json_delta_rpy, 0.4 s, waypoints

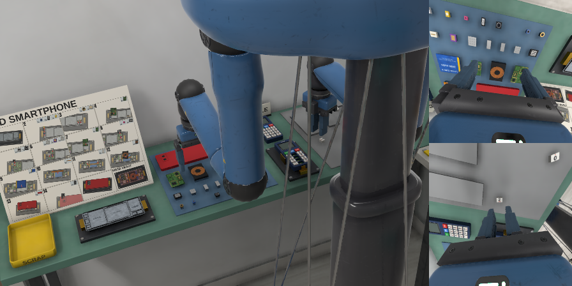R 395 -157 56, -1 1 -100, -92 -39 0, 23. L 373 239 82, 0 0 -100, 0 100 0, 94. Base. Camera -842 539 1006, 79 -23 -57, -34 -94 -9

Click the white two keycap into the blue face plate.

{"right": {"position": {"x": 5.3, "y": -14.7, "z": -22.0}, "rotation": {"roll": -0.3, "pitch": -0.3, "yaw": -10.0}}, "left": {"position": {"x": 0.0, "y": -0.4, "z": 0.1}}, "base": {"forward": 0.5, "left": -0.1, "turn_left": 0.0}}
